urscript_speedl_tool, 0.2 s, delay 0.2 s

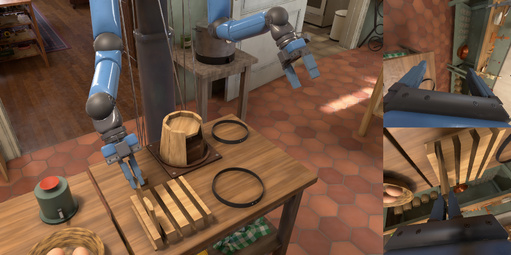R -151 600 599, 42 76 -50, 86 -14 49, 12. L 363 461 920, 38 71 -59, 23 -70 -68, 94. Base. Camera 743, 0 58 82, 100 1 0

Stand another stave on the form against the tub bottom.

speedl(in_tool([-0.068, 0.001, -0.078, 0.00, 0.00, 0.00]), a=5) # right
rq_move(255) # right
speedl(in_tool([0.000, 0.000, 0.000, 0.00, 0.00, 0.00]), a=5) # left
rq_move(0) # left
set_base([0.000, 0.000, 0.00])
